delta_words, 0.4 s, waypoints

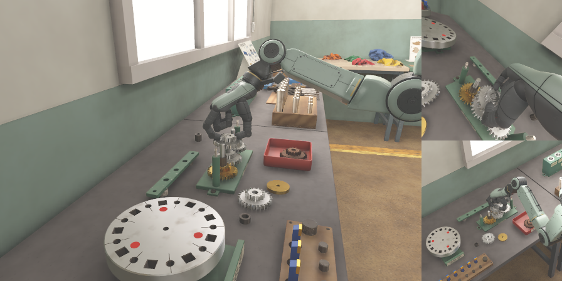R 45 306 774, -1 99 -14, -100 -2 -9, 22, tips 22 28 129, 22 84 131, 8 54 76, -13 51 67. Base. Camera 395, 0 37 93, 100 1 0

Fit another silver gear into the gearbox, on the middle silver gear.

R right 1 down 19 tipaway 0 close 15t502520492i503481491m500499500r500499500
